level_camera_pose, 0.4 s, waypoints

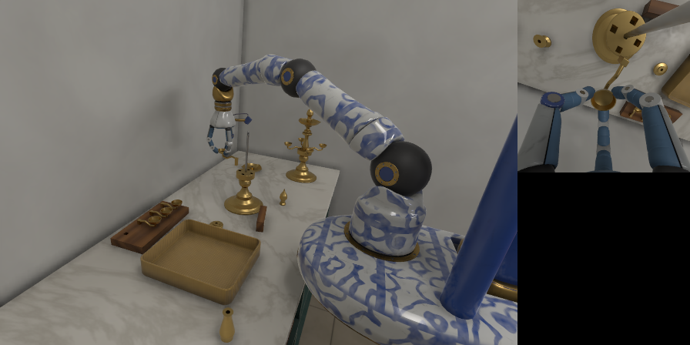R -108 346 1018, 2 100 1, -45 2 -89, 28, tips 0 -23 146, 19 11 146, -19 11 146. Base. Camera 555, 3 39 92, 100 -7 0
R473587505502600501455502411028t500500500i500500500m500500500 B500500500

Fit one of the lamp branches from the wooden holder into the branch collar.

R475588504504600500459502409013t500512495i484492492m516490492
